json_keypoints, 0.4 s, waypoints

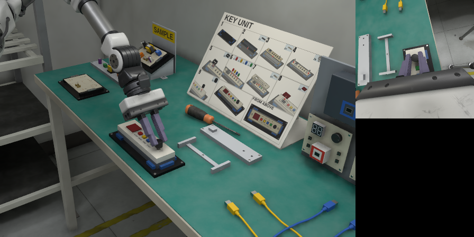R 566 -237 67, 0 -68 -74, -100 -1 0, 18. Base. Camera 101 -936 602, 52 70 -49, 81 -59 2
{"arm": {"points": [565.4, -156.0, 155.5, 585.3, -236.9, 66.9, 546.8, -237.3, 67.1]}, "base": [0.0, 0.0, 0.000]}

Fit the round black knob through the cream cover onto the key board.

{"arm": {"points": [565.4, -156.0, 141.5, 580.4, -236.9, 53.0, 551.7, -237.3, 53.1]}, "base": [0.2, -0.4, 0.001]}
